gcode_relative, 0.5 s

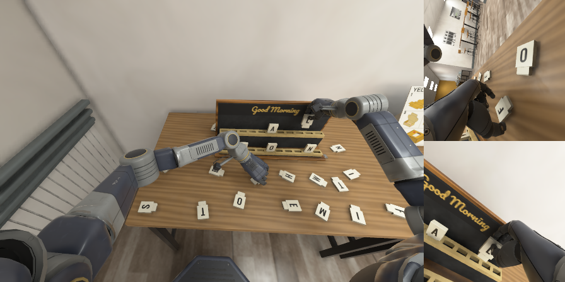R 660 -402 1005, 27 -2 -96, 96 -2 27, 4, tips 16 51 117, 21 70 126, 3 70 124, -10 40 66, -21 39 60. L 469 -183 832, 31 -42 -85, 80 59 0, 38, tips 15 -10 124, 15 -83 126, 6 -44 74, -10 -40 66, -21 -39 59. Base. Camera 114 1 1417, 69 3 -72, 4 -100 0

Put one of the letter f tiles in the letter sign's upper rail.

T1 G91 G1 X0.9 Y-0.4 Z-31.5 A-0.5 B2.0 C-1.5 S0.0
T1 M100 (thumb) -2.7 -13.1 8.7
T1 M100 (index) 0.0 -2.5 -0.8
T1 M100 (middle) -0.4 0.9 1.1
T2 G91 G1 X-0.2 Y0.0 Z-17.9 A0.0 B0.0 C0.0 S38.7
